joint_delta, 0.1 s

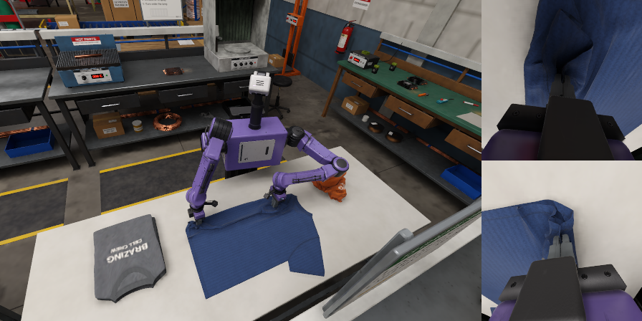R joints 144 -7 -23 133 57 -27 22, 346 -350 854, -1 0 -100, -98 -20 1, 5. L joints 74 44 86 135 38 106 -20, 310 90 848, 1 0 -100, 98 20 1, 5. Torso joints 727. Base. Camera 1033 -362 1909, -71 22 -67, 23 97 7

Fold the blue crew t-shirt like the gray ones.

R499498500498501497503495 L500501500497501498497502 B500500500
